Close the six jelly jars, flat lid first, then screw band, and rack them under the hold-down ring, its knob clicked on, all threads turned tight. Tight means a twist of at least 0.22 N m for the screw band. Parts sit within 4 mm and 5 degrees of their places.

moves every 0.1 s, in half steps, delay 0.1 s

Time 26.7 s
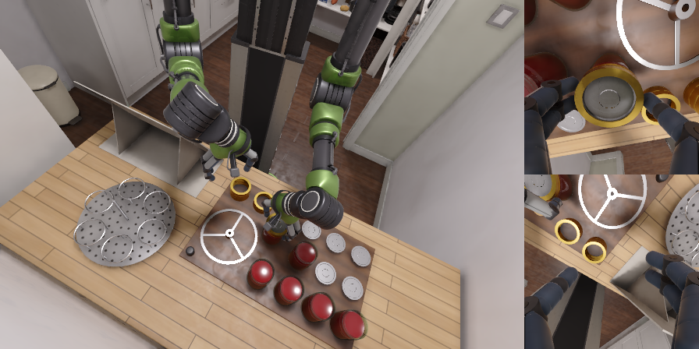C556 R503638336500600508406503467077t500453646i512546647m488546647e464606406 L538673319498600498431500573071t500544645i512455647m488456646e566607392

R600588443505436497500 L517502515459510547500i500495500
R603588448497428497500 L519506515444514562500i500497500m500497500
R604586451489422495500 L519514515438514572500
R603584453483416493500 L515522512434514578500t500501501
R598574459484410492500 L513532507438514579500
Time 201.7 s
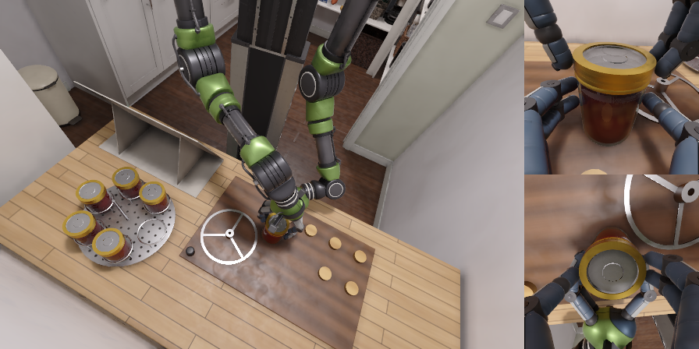C556 R538673319499600500406499534075t500454645i512546647m488546647e476602397 L540684322439521424422500563074t500545645i512454647m488455647e561606401

R501498502501362498500 L505500497500540500500
R501496502501358498500 L505498497500540500500
R501498504502356499500 L505498497500540500500
R499498504502356501500 L503498497500540500500
R497496503502356501500 L503498497500542500500
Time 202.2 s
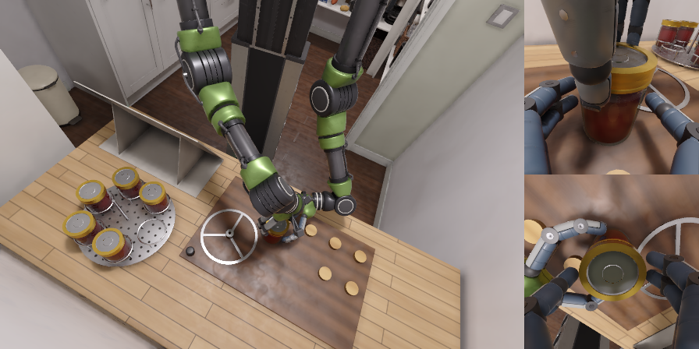C556 R539673319500600499420499440076t500453645i512546647m488546647e483595382 L540685321420520444442500582076t500547645i512454647m488454647e569607387

R497496503502360501500 L503498497501540498500
R497496505502376501500 L503498497501536498500
R497496505504396501500 L501498498500530500500
R497496505501434502500 L500498500500520500500
R497496505501466502500
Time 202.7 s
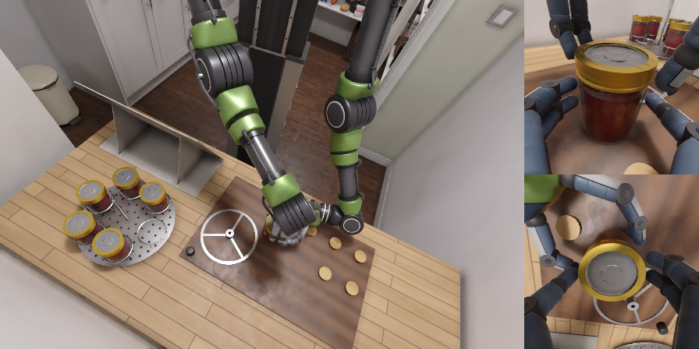C556 R539673319501600500493500400076t500453645i512546647m488546647e493583369 L541685321409520465464500593076t500547645i512454647m488454647e575604372

hold
hold
hold
hold
Rt500506501i500492500m500492500 Lt500494501i500508500m500508500
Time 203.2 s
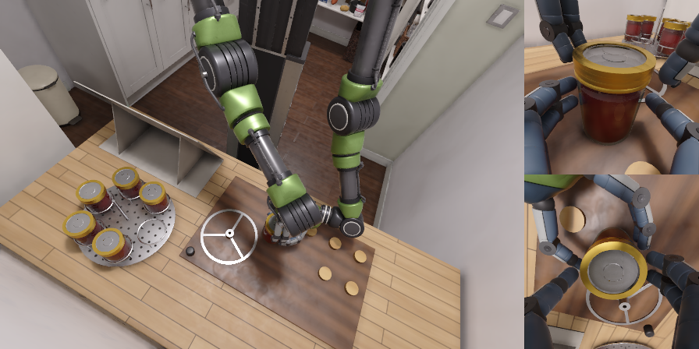C556 R538673320500600500496500400076t500453645i512546647m488546647e494582369 L541685321408521466465500594076t500547645i512454647m488454647e576604371

R499498502i500490500m500490500 Li500510500m500510500
Rt500506500i500495500m500495500 Lt500494500i500505500m500505500
R499498504500504500500t500501500i500500499m500500499 L497496503500498500500t500499500i500500499m500500499
R499498504500528500500t500512498i500493499m500492499 L497498505500492500500t500495500i500503500m500503500
R499500504498558499500t500523496i500483498m500483498 L496498507500484500500t500490499i500508499m500508499
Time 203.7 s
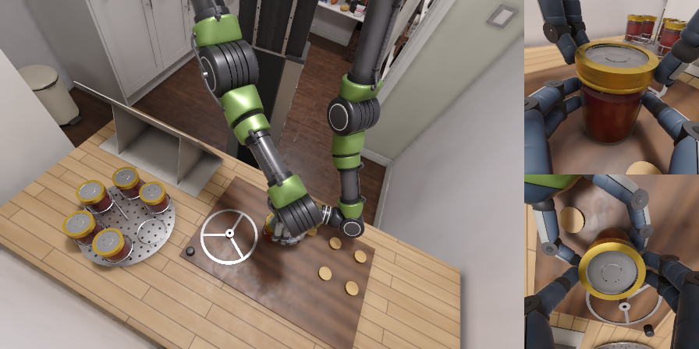C556 R538673320500600500488500401065t500459645i512541646m488541646e494582369 L541685321409521464463500593066t500542646i512459647m488459647e575604372

R499500502498588499500t500530492i500477496m500476496 L496496507500476500500t500487498i500511499m500511499
R499502502498606499500t500528493 L496496509500470500500
R499502502501616498500t500529493i500475496m500475496 L496496509500468500500i500512499m500512499
R499502502501618498500 L496498509500466500500
R499502502499620498500 L496498509500466500500
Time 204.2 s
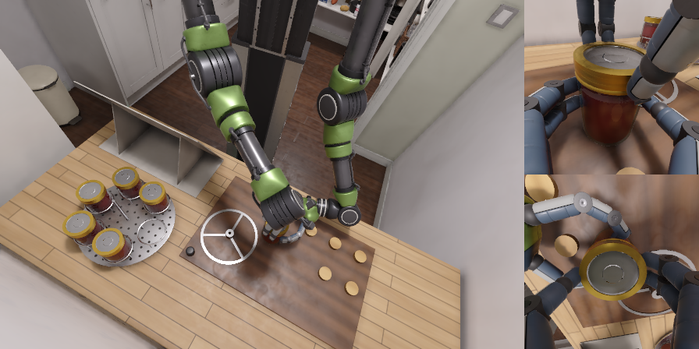C556 R539673320499600500429499430063t500460645i512540646m488541646e485593379 L540685321417521448447500585064t500541645i512459647m488459647e570607385

R499502502499620498500 L496498507499466502500
R499502502499620498500 L496498507499466502500
R499502502499620498500 L496498507499466502500
R499502502498620499500 L494498507500466500500
R499502502498618499500 L494498507498466499500
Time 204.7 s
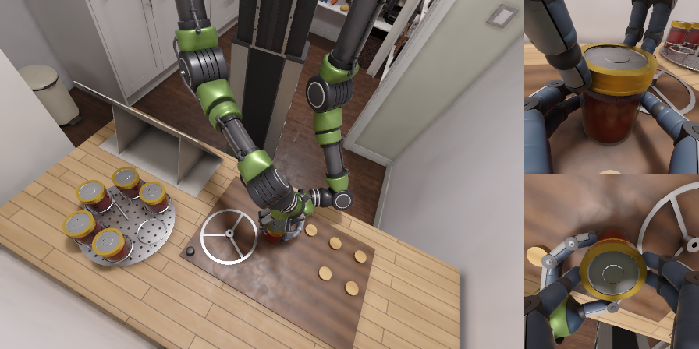C556 R539673319499600501400499507063t500460645i512540646m488541646e477601393 L540685322431521430429500570064t500541645i512459647m488459647e563607397

R500500500499606498500 L494498507498470499500
R500500500497588497500 L497498505498474499500
R500500500496558499500 L497498503500482500500
R502500501498532499500
hold
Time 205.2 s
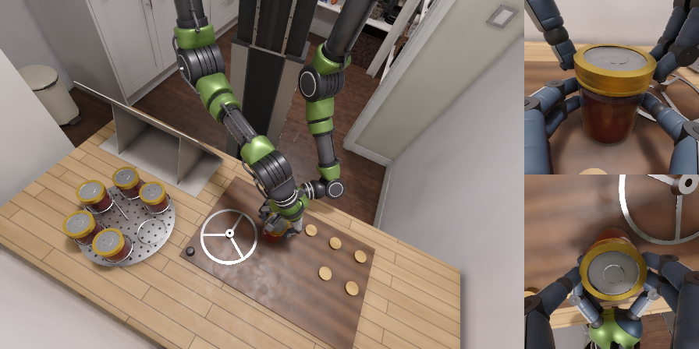C556 R538673319500600500419500558063t500460645i512540646m488541646e475603399 L539684322442521421419500559064t500540644i512459647m488459647e559606404

hold
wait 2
Lt500495500i500506499m500507499
Lt500501500i500501500m500501500
L499500502500496500500t500502500i500499500m500499500
R500496500 L500498506t500503500i500497500m500497500
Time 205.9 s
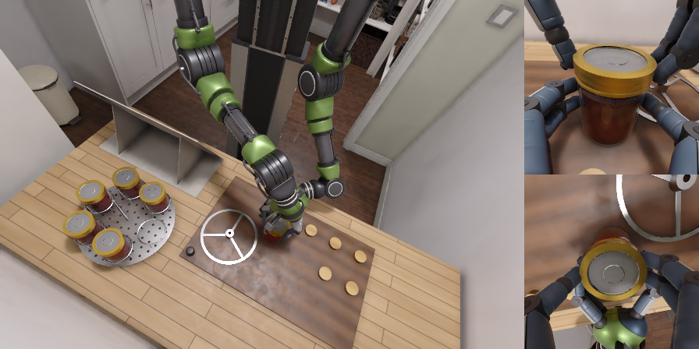C556 R539673319500600501420500559063t500460645i512540646m488541646e476603399 L539684322443521421419500558066t500541645i512458647m488458647e559606404

R498474501 L511492520500500500500t500503500i500496500m500496500
R492448500 L519482536502506499500m500497500
R461430500498498499500 L516474541511522490500t500503500i500499500m500499500
R422428498498494499500 L501472537522538479500i500501500
R381446498500490500500 L475476518534552465500t500501501
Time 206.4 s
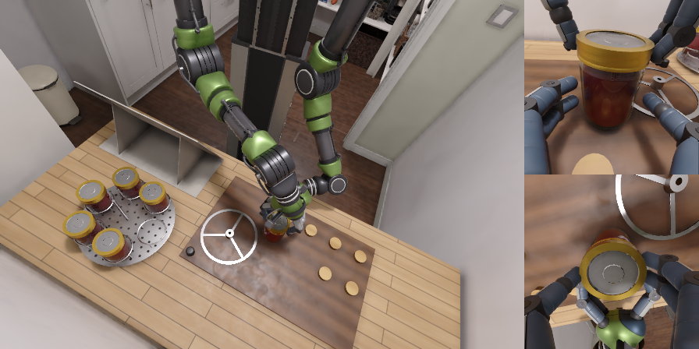C556 R536666319500600500420500560063t500460645i512540647m488541647e472604402 L542682327439525425422500563074t500545645i512454647m488455647e555605407

R357464493500486500500 L451484497540554457500
R345484492501486502500 L434490483542542449500
R343492492501486502500 L426492476541524447500i500500499
R340496493499486502500 L422492475541502445500
R342496494499486502500 L419492477541486445500
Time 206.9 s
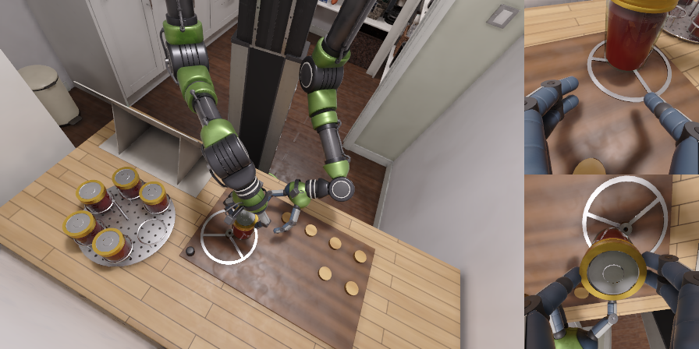C556 R503661317500600500414500551063t500460645i512540647m488541647e463606409 L529680325439567458444500583074t500546645i512455647m488455647e563605411

R342496496499486502500 L411494477544480441500
R342496494499486502500 L404494473547484438500
R340498493501486502500 L395498468553494433500
R341498491501486502500 L393500466556502430500
R343498490501486502500 L408500472549504440500
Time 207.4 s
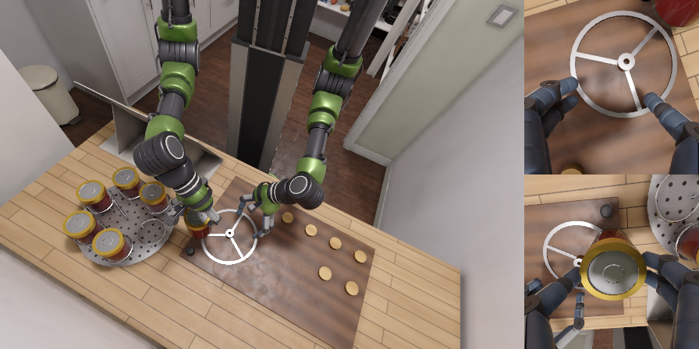C556 R471661316500600500409500542063t500460645i512540647m488541647e459606410 L511681320480597484437500578074t500546645i512455646m488455647e566607393

R349498491500488500500 L433496480536504456500
R373496496500490500500 L463496492521504475500
R403494499499492502500
R446494502
R477494502
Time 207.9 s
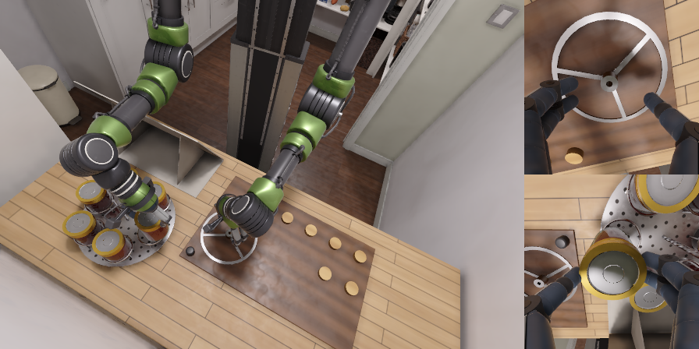C556 R446661314500600500407500536063t500460645i512540647m488541647e454605404 L502681318501600500440500580074t500546645i512455646m488455647e556605376

hold
hold
hold
hold
hold
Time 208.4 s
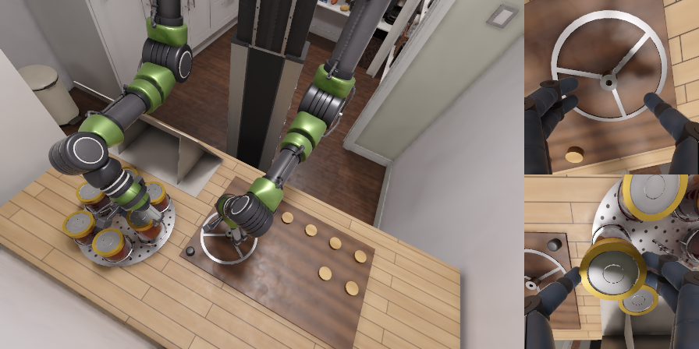C556 R445661314499600500407499536063t500460645i512540647m488541647e454605404 L502681318500600500440500580074t500546645i512455646m488455647e556605376

hold
R504496501 L503498503
R504496501
hold
hold
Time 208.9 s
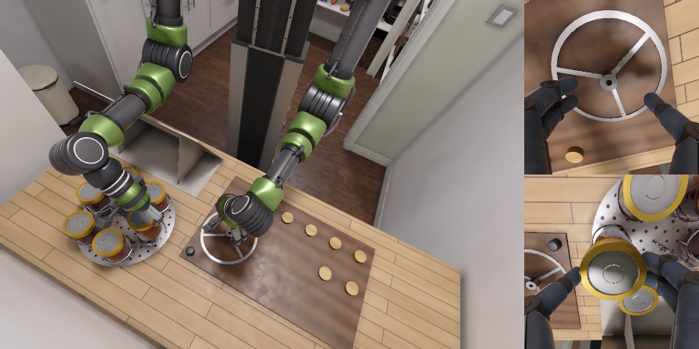C556 R445661314499600500407499536063t500460645i512540647m488541647e454605404 L503681318500600500440500580074t500546645i512455646m488455647e556605376

hold
R502512501 L503516503t500492500i500509500m500507499
R502528501 L503532503t500488500i500512500m500511499
R504542501 L504548501t500488500i500512500m500512500
R504546501 L502550501t500488500i500512500m500512500
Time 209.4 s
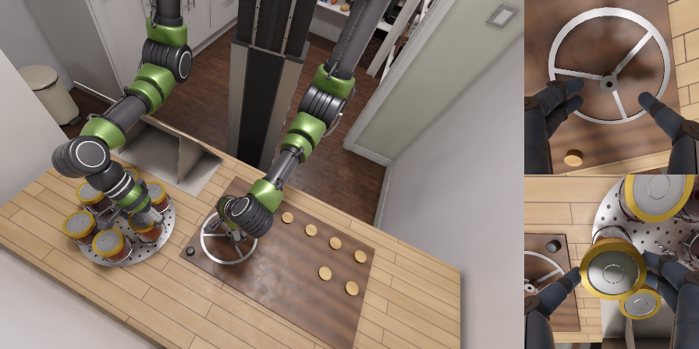C556 R445665314499600500407499536063t500460645i512540647m488541647e454605404 L503685318500600500440500580054t500535646i512465646m488464646e556605375

R502544501 L502550501t500499500i500501500m500501500
R501538502 L502544501t500494499i500504500m500504500
R501524502 L501530502t500496500i500504500m500505500
Lt500496500m500505500
R501500502 Li500501500m500501500
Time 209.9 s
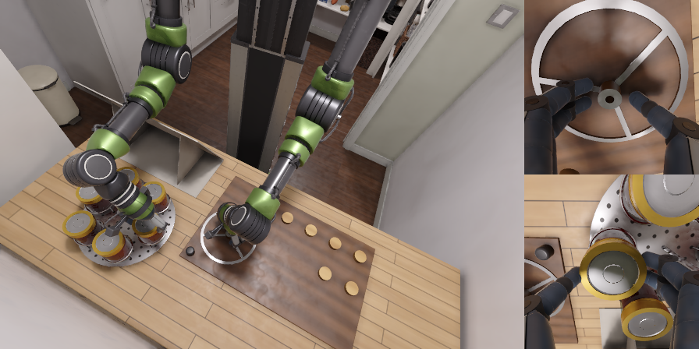C556 R446672314499600500407499536063t500460645i512540647m488541647e454605403 L503693318500600500440500580038t500527645i512473646m488472647e554604373

Lt500494498i500505499m500504499
Lt500499500i500501500m500502500
Lt500501500
R501500502t500515498i500487498m500487498 Lt500494501i500506501m500507501
Rt500501500i500500501m500500501 Lt500489500i500511500m500512500
Rt500499500i500501500m500501500 Lt500489500i500512500m500512500
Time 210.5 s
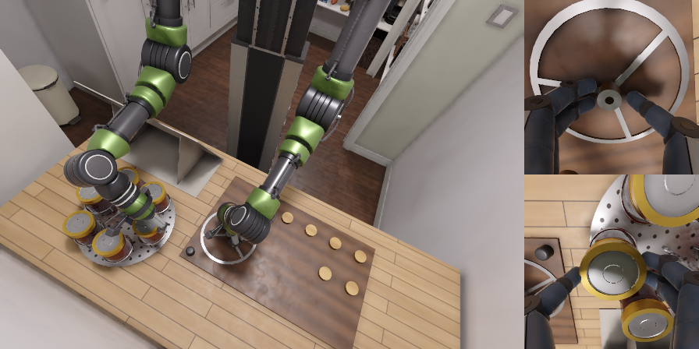C556 R446672314499600500407499536065t500459645i512541647m488542647e454605403 L503693318500600500440500580023t500520645i512480647m488480647e554604373

R501500502500498500500t500498500i500502500m500502500 Lt500498499i500502499m500503499
R499488502t500497500i500503500m500503500 L502498501500498500500t500491496i500508497m500507497
R499464502t500494500i500505500m500505500 Lt500481490i500515493m500515493
R495434505500502500500 Lt500475487i500520491m500520491
R489410512500506500500i500502500m500501500 L499498502t500477488m500519492
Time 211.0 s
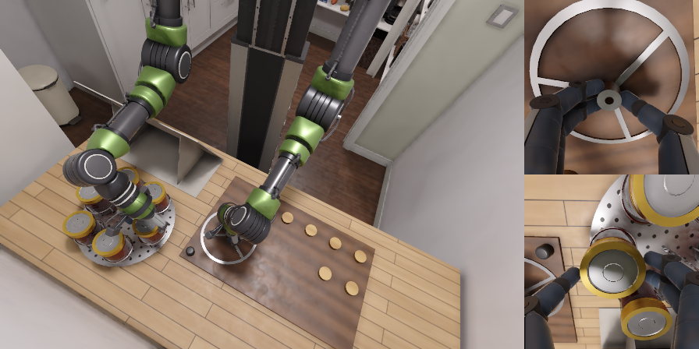C556 R445670314499600500406499535075t500454645i512546647m488546647e454605403 L503693318500600500439500579014t500515644i512484646m488484646e554604373

R465406530500512500500t500499501
R432418554500522500500 Lt500478489
R401442577501530498500 L501494502
R383466591501536498500 L501490502
R378484596501540498500 L501476502
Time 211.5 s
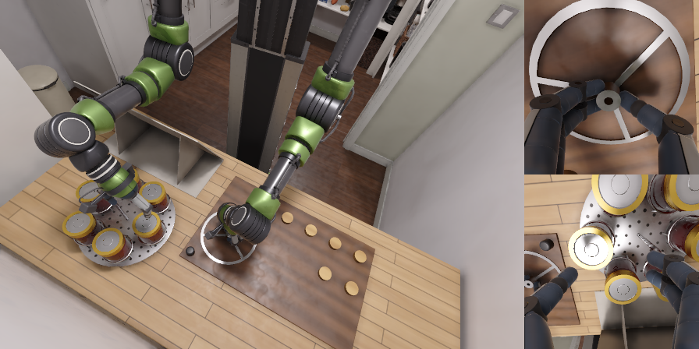C556 R432653325500600499413500549078t500452646i512547647m488547647e454606411 L503693318500600500439500579014t500515643i512484646m488484646e554604373

R375494597502540501500 L499460502
R375498597502540501500 L498430501500494500500
R375500599501538502500 L495398503500488500500
R375500599501538502500 L482372504498478499500
R373500599501536502500 L465360507498472499500
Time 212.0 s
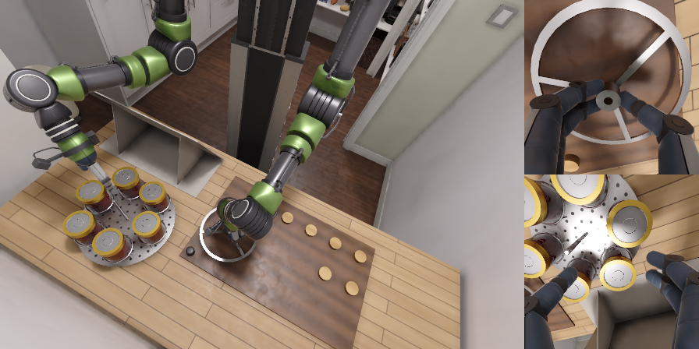C556 R408652343501600500428501569078t500452646i512547647m488547647e455607418 L502681318500600500436500577014t500515643i512484646m488484646e557605378

R375500597502536501500 L439368513498464499500
R378500594500534500500 L411386516500458500500
R394500582500530500500 L388416518501454498500
R417502565501524502500 L368446521500452500500
R445500543501516502500 L358472523500452500500
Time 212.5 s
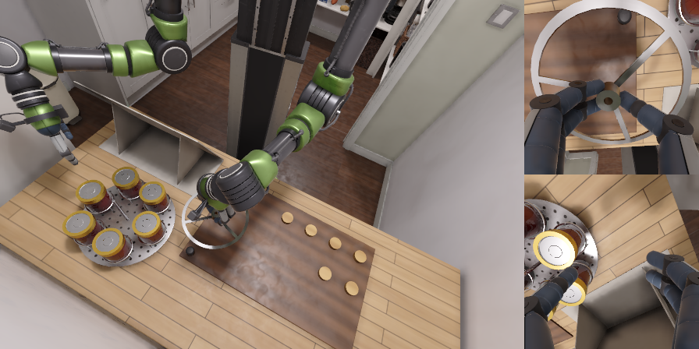C556 R384652361501600499446501584078t500452646i512547647m488547647e449606417 L487657320502600499418502557013t500515643i512484646m488484646e553605378

R471500523 L353488525500452500500
L351494525500452500500
L351498525498452499500
L351498523498452501500
L351498523498454501500
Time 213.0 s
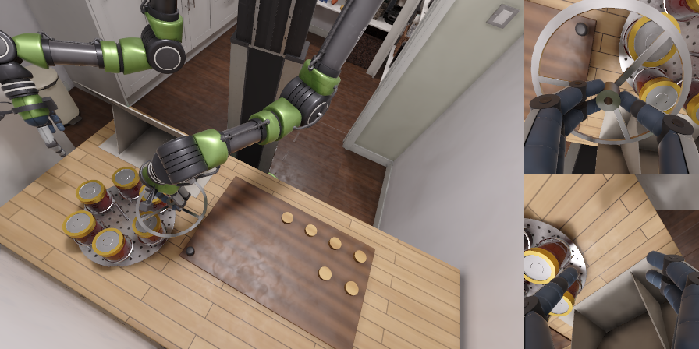C556 R379653365500600500451500587078t500452646i512547647m488547647e448606417 L456655325504600500403504525013t500515643i512484646m488484646e538601373

L353498523498454501500
L353498523498454501500
L370498522498458501500
L394496518499466502500
L431496511499478502500
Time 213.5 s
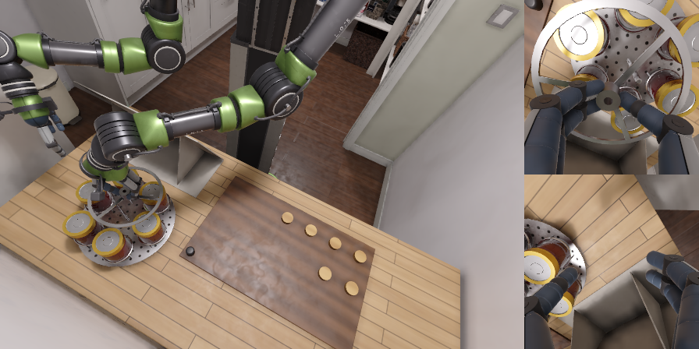C556 R378653365500600500451500587078t500452646i512547647m488547647e448606417 L424655330504600501400504491013t500515643i512484646m488484646e518590369

L465496505
hold
hold
hold
hold
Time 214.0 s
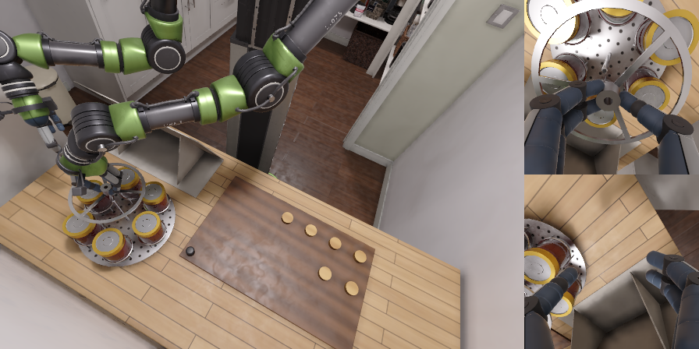C556 R379653365500600500451500587078t500452646i512547647m488547647e448606417 L420655331503600501401503486013t500515643i512484646m488484646e514588369

hold
hold
L502498501t500479490i500520491m500519492
L504498499
L504498499500498500500
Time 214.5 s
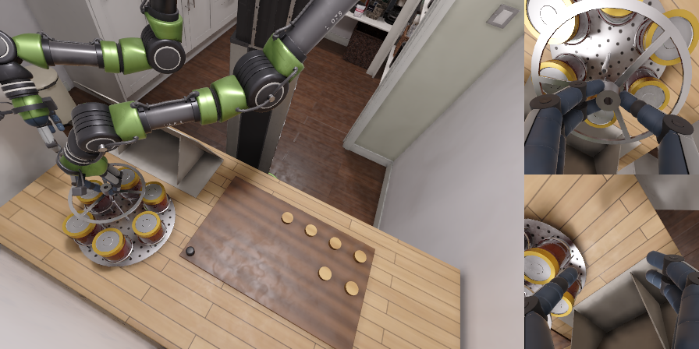C556 R379653365500600500451500587078t500452646i512547647m488547647e448606417 L420655331503600500401503487013t500515643i512484646m488484646e514588369

hold
hold
hold
L509502490
L516506479501500498500
L519512474501498498500
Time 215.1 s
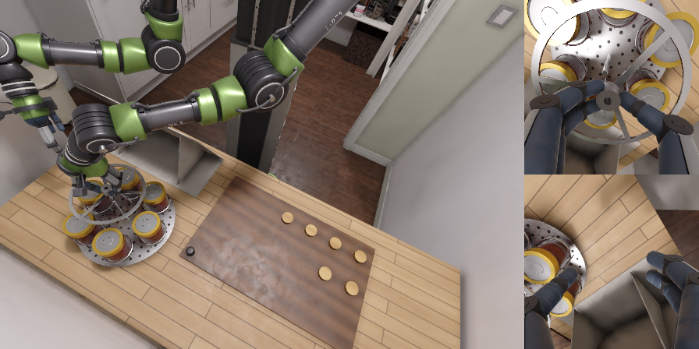C556 R379653365500600500451500587078t500452646i512547647m488547647e448606417 L421656329504600501401504486013t500515643i512484646m488484646e514588368

L516516477
L512520487
L507520496
hold
hold
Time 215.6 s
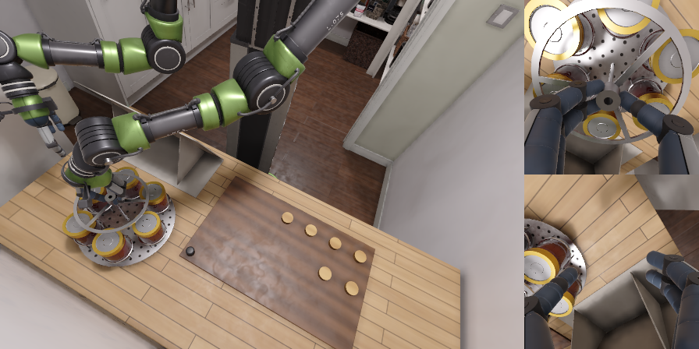C556 R379653365500600500451500587078t500452646i512547647m488547647e448606417 L422660326504600501401505485013t500515643i512484646m488484646e514587366

hold
hold
L502512501
L502526501
L502538501
L504536501
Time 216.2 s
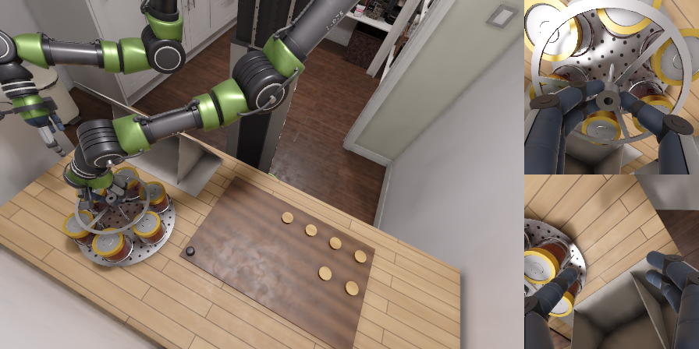C556 R379653365500600500451500587078t500452646i512547647m488547647e448606417 L422663326504600501401505485013t500515643i512484646m488484646e512586366

L504524501
hold
hold
hold
hold
L501498502
